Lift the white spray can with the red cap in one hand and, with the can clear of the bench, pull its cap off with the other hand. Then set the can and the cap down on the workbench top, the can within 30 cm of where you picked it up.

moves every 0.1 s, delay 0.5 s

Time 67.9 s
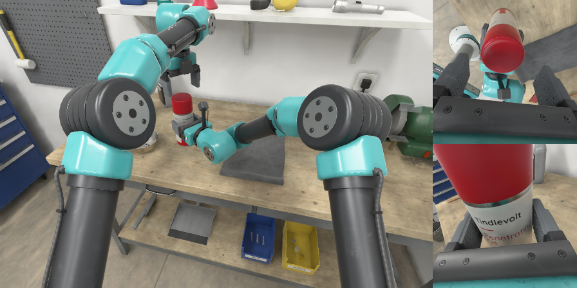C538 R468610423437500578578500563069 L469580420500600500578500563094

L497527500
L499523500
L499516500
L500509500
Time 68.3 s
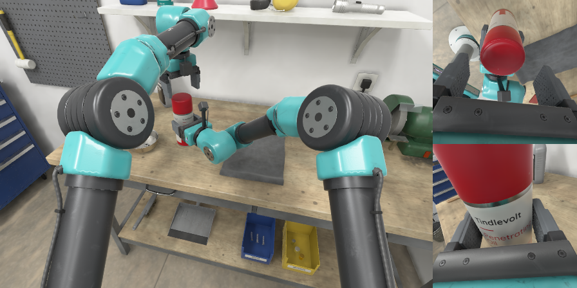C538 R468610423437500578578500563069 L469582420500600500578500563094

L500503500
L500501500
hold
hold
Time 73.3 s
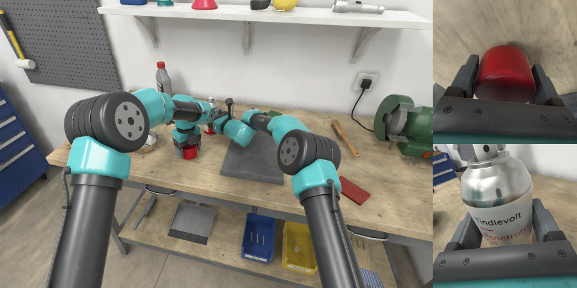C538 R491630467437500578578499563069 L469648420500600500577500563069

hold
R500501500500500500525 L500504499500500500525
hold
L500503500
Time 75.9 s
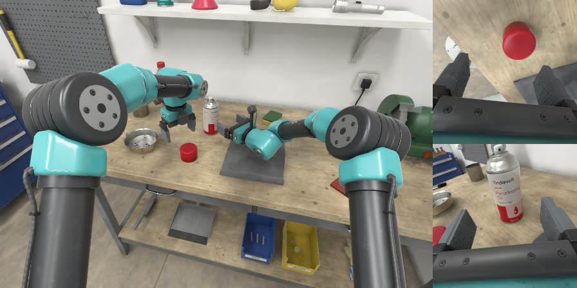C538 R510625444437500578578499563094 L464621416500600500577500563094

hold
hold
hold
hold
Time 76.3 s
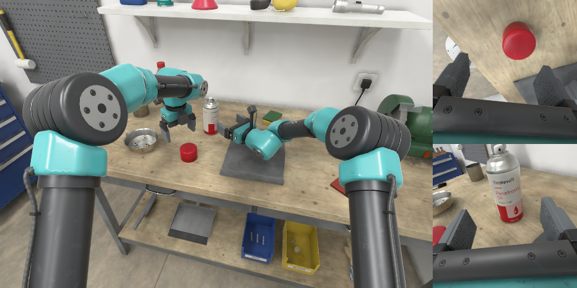C538 R510625444437500578578499563094 L464621416500600500577500563094

hold
hold
hold
hold
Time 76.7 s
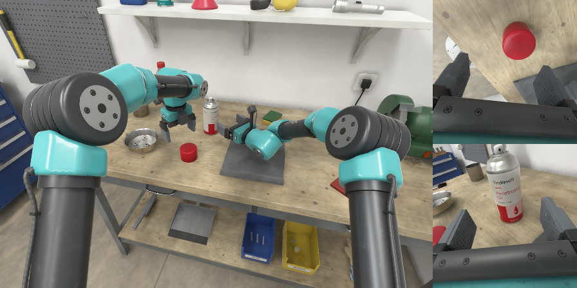C538 R510625444437500578578499563094 L464621416500600500577500563094

done
